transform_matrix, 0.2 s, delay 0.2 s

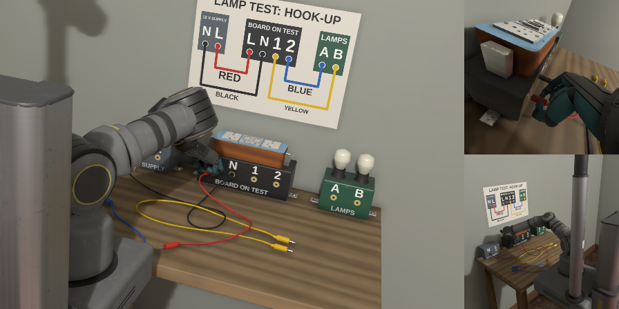R 642 -56 36, 44 1 -90, -6 -100 -4, 1, tips 13 29 90, 15 47 92, 6 38 52. Base. Camera -638 -376 596, 92 19 -35, 25 -96 13
matrix: 0.895 -0.063 0.441 0.642 -0.073 -0.997 0.006 -0.056 0.440 -0.038 -0.897 0.036; gripper: 0.001; thumb: 0.013 0.029 0.090; index: 0.015 0.047 0.092; middle: 0.006 0.038 0.052
base: 0.000 0.000 0.000

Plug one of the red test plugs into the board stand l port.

matrix: 0.894 -0.062 0.444 0.650 -0.072 -0.997 0.006 -0.054 0.442 -0.037 -0.896 0.034; gripper: 0.000; thumb: 0.017 0.045 0.080; index: 0.019 0.031 0.081; middle: 0.006 0.038 0.053
